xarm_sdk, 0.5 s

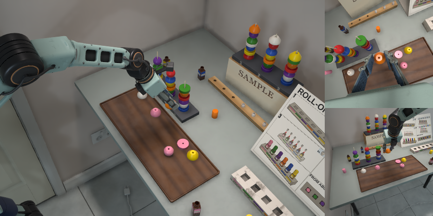R 734 -71 160, 48 -10 -87, -20 -98 0, 39. Camera 197 -749 1091, 39 53 -75, 80 -60 -1
arm.set_servo_cartesian([734.0, -71.2, 160.5, 179.8, -29.6, -11.7])
arm.set_gripper_position(238)

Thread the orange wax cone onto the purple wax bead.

arm.set_servo_cartesian([780.8, 36.3, 197.6, 180.1, -29.7, 0.9])
arm.set_gripper_position(224)
